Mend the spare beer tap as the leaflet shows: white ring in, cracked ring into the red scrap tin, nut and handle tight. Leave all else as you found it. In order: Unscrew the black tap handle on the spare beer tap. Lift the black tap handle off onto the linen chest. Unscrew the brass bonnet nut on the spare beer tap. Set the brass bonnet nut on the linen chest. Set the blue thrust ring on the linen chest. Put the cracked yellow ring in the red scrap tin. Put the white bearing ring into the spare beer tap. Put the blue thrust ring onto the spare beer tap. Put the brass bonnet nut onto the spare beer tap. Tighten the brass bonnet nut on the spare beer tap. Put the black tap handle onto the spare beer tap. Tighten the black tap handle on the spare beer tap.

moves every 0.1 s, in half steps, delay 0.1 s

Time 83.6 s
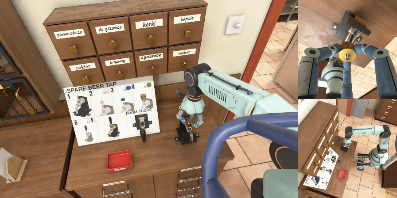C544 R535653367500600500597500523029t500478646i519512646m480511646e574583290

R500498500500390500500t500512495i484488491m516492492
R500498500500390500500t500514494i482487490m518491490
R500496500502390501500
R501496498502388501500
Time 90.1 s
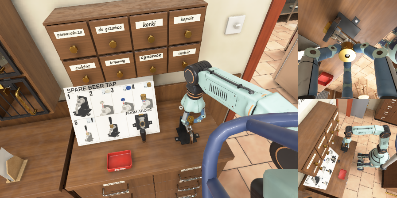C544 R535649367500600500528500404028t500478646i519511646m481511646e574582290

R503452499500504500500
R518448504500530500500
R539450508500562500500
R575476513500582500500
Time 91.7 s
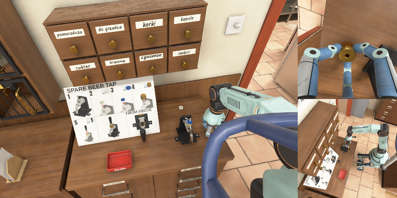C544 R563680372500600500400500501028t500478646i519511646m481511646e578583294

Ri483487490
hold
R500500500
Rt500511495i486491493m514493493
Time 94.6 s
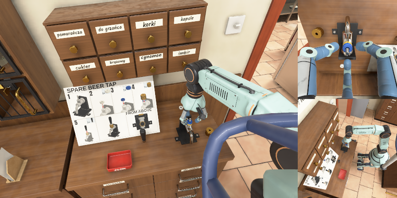C544 R535650367500600500406500534041t500472647i525514647m475515646e574582290

hold
hold
hold
Rt500505500i496498500m504498500
hold
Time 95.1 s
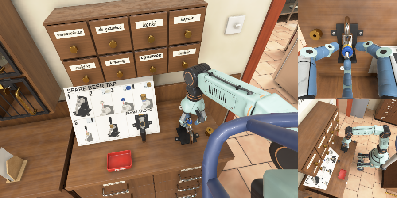C544 R535653367500600500406500535041t500472647i525514647m475515646e574583290

Rt500505500i496498500
Rt500505500i496498500m504498500
Rt500505500i496498500m504498500
Rt500505500i496498500m504498500
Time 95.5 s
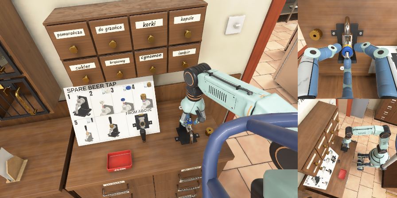C544 R535653367500600500406500535030t500478647i520512647m479512646e574583290

Rt500505500i496497500m504497500
Rt500505500i496497500m504497500
Rt500505500i496497500m504497500
Rt500501500i499500500m500499500
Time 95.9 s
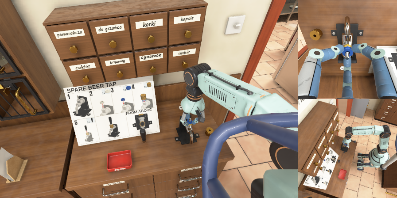C544 R535653367500600500406500535020t500483647i516509647m483510647e574583290

Rt500504498i495497498m504497498
R500502500t500505497i494497496m506497497
R500492500t500506497i493496496m507496497
R500476500i494496497
R500462500
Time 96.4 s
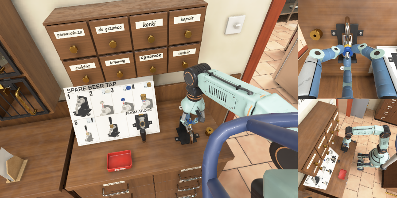C544 R535652367500600500406500535019t500484647i515509646m484509647e574582290

R500452500
R484452491
R454458473
R426474455
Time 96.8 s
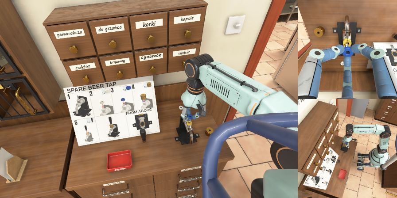C544 R534643366500600500406500535018t500484647i515509647m484509647e574582290

R408498446
R406526445
R412554447
R435580460
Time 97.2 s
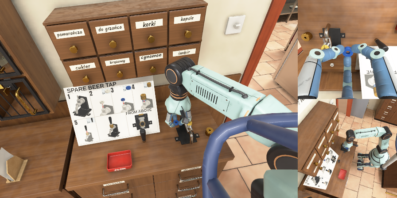C544 R516642356501600501406500535018t500484647i515509647m484509646e570583288

R461602477
R482616490
R494618498
R500606500
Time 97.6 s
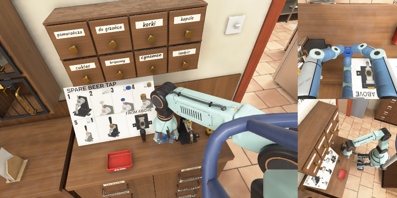C544 R506662350501600500406500535018t500484647i515509647m484509646e566584290

R502584501
R502556501
R500534500
R500518500
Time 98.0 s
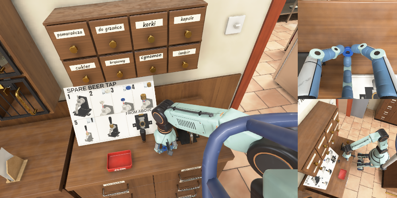C544 R506681350500600500406500535018t500484647i515509647m484509646e563586293

R500506500
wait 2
Rt500504499i495497498m505497498
Rt500501499i498499499m502499499
Rt500499500i501501500m499501500
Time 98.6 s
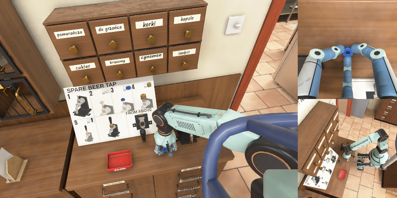C544 R506683350500600500406500535018t500484647i515509647m484509647e563587294

Rt500497500i503502500m497502500
Rt500495500i505503500m495502500
Rt500489500i508505500m492504500
Rt500491500i506503500m495502500
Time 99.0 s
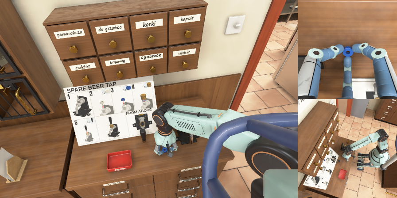C544 R506683350500600500406500535024t500481647i518510647m482511647e563587294

hold
R500498500t500499500
R500480500
R500454500i499500500
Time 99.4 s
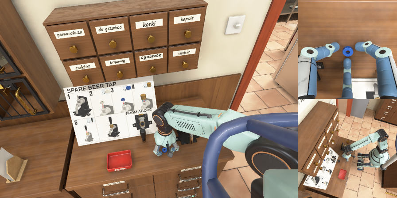C544 R506683350500600500406500535038t500473647i524513647m477513647e563587293

R500422500
R500398500
R502384501
R507380504
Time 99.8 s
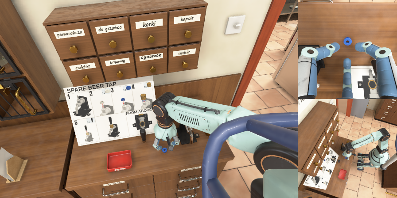C544 R506667350500600501406500535037t500473647i523513647m477513647e566584290

R527388515
R551402531
R577430548
R595462557
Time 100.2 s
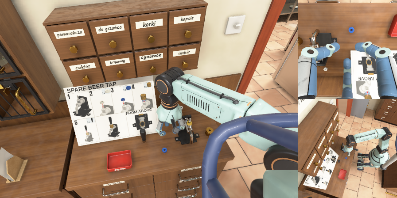C544 R511643353500600501406499535037t500473647i523513647m477513647e569583288

R602486562
R595502557
R560530536501502498500
R523554514
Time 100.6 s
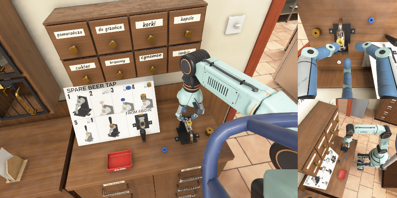C544 R532638365499600500406499535037t500473647i523513647m477513647e573582290

R503560503
R500552500
R500546500
R500538500
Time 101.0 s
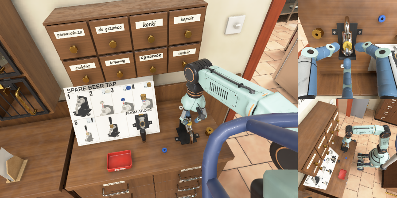C544 R535650367500600500407500536037t500473647i523513647m477513647e574582290

R500522500
hold
hold
Rt500505500i496497500m504498500
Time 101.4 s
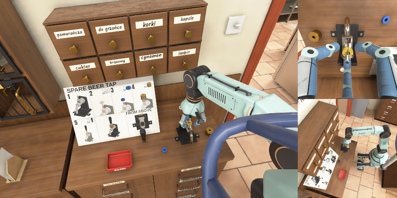C544 R535655367500600500407500536037t500473647i523513647m477513647e574583290

hold
Rt500505500i496497500m504498500
Rt500505500i496498500m505498500
Rt500505500i496498500m504498500
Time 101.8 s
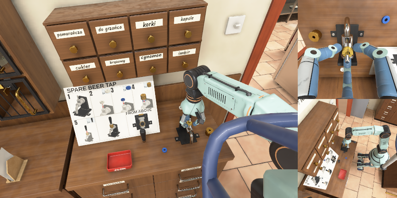C544 R535655367500600500407500536028t500478647i519511647m481511647e574583290

Rt500505500i496498500m504497500
Rt500505500i495497500m504497500
Rt500501500i498499500m502499500
Rt500503498i496497497m505498497
Rt500506497i493496496m508496496
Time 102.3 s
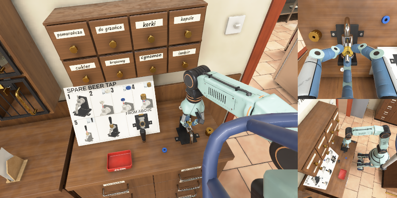C544 R535655367500600500407500536020t500483647i516509647m484509647e574583290

R500498500m507496496
R500484500
R500468500t500505498
R500460500
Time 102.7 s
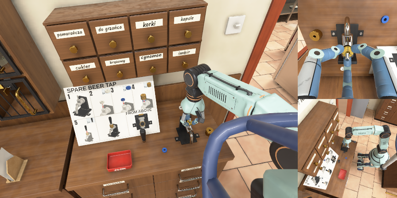C544 R535653367500600500407500536018t500484646i515509646m485509646e574583290

R498454499
R494446498
R485442493
R452460480
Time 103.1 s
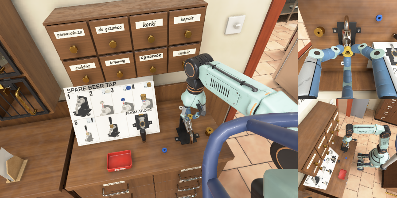C544 R534642367500600501407500536018t500483646i515509646m485509646e574582290

R414484466
R394502458
R390510457
R392518457
